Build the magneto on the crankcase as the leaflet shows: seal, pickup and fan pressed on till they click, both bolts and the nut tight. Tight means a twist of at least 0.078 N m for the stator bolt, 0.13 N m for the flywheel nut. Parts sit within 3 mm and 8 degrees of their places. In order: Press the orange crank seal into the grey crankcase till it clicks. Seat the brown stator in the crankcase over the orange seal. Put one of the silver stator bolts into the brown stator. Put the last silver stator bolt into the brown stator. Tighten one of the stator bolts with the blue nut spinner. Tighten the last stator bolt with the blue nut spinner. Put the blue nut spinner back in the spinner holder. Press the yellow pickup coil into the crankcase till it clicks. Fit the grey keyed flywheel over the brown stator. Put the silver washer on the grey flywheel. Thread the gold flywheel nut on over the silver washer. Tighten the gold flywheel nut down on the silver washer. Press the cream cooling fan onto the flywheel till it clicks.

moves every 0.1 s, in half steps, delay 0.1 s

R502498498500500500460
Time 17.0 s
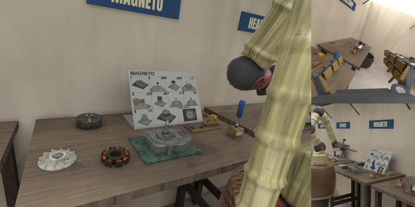C517 R604519409573514567566460436132e586418321

R502498500498500502460
R503500506493500509460
R502500512490498514500
R501500516489498518500
R499502518487498518460
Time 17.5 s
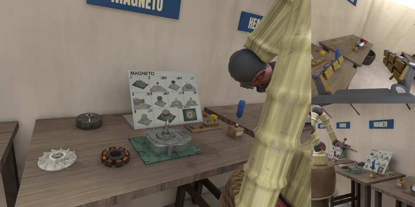C517 R604520412571525566570462439124e589417316

R498502523485496519460
R496504525485496521460
R497504527485496521460
R497504527487496518460
R499504529487498518460
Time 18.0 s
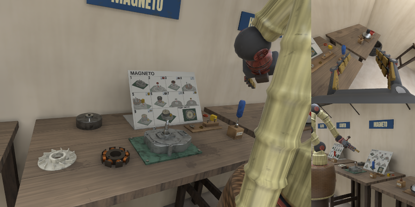C517 R603522419563544564577467446084e590414311

R499504531487498518462
R498502533487496520500
R496504533487496520500
R496504535487496518500
R497506539487496518500
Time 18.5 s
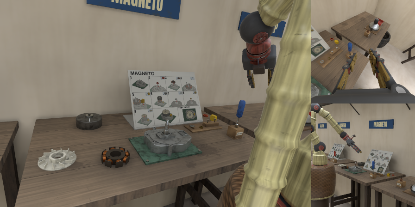C517 R602524428552562558584475451041e588411312

R497506541487496520500
R496506545487496520500
R495506552489494520500
R494508558489494520500
R495508566489494520500
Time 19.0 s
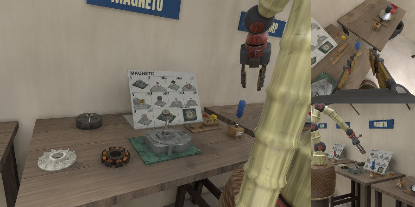C517 R600527443535579551590487458041e584406327

R493512578491494518500
R492514593493494517500
R491516603494494515500
R492516605498494513500
R492516605501494508500
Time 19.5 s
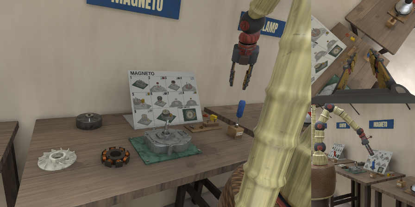C517 R597532467521586546593497463041e584407349

R489514603505494503500
R487514604504496499500
R488516606504496497500
R488518606503496495500
R490520605501498496500
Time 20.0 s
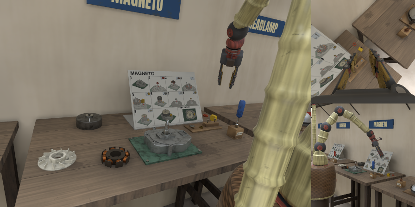C517 R594538499518586547594499467041e583419379

R489526601498498498500
R490538597492498499500
R493550587488498502500
R493562574483498505500
R495566556481498505500
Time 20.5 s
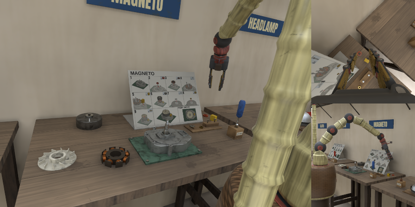C517 R591550525516591538595496468041e582439405

R497564539481496507500
R498560523481498507500
R498554514481498509500
R497552509479498510500
R499548506479500510500
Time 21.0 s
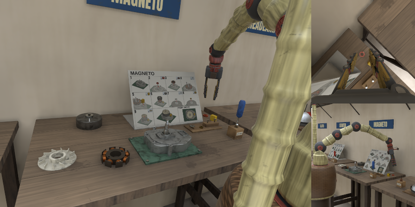C517 R590567533508598519596497471041e584460421

R500546502479500510500
R502540500481498509500
R501530496483498507500
R499518494487500506500
R499508494492500503500
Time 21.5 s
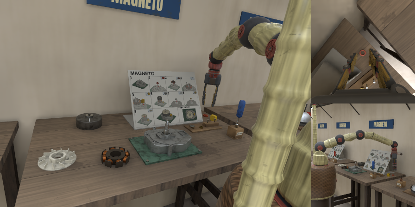C517 R590577534501600501596500472041e587481430

hold
hold
hold
hold
hold
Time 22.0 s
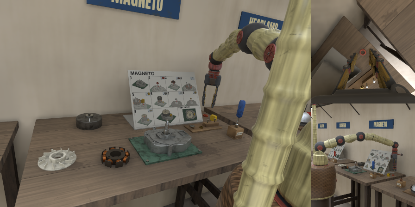C517 R590578533500600500596500472041e587483430

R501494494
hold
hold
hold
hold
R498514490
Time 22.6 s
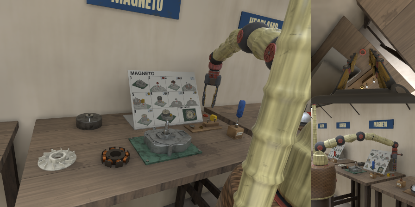C517 R590578533500600500596500472041e587482430

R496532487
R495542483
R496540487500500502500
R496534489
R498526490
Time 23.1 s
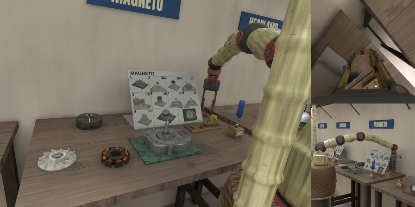C517 R589587531500600500596500472041e587484430

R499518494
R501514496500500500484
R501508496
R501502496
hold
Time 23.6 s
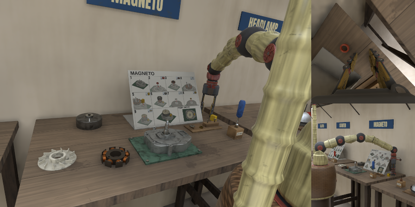C517 R588593530500600500596500472041e587486431

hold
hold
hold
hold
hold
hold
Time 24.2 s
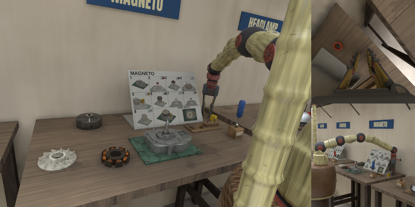C517 R588593530500600500596500472025e587486431

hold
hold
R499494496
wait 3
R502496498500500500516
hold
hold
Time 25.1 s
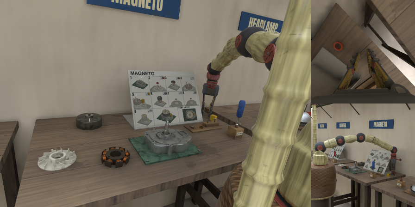C517 R588592530500600500596500472025e586486431

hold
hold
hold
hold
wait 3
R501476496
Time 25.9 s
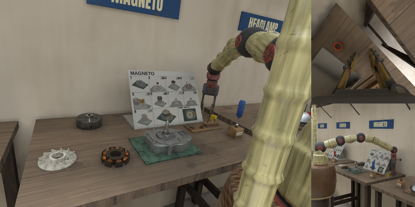C517 R588592530500600500596500472041e587486431

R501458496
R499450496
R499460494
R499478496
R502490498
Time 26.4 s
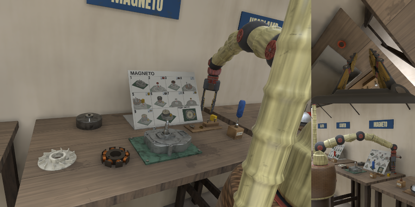C517 R588583530500600500596500472041e586481429

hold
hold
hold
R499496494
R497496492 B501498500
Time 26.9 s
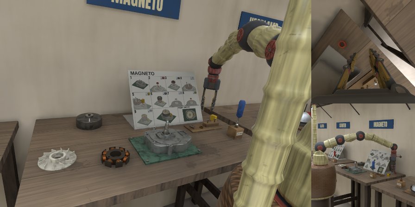C517 R588583530500600500596500472041e586481429

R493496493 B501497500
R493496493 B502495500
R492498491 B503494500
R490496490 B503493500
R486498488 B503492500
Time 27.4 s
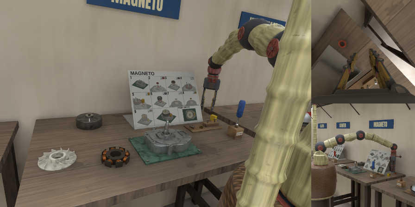C517 R588583530500600500596500472041e588479430

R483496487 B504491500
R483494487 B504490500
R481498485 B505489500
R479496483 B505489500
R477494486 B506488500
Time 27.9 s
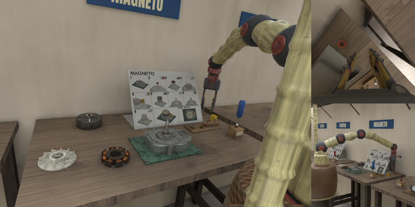C517 R588584530500600500596500472041e590475431

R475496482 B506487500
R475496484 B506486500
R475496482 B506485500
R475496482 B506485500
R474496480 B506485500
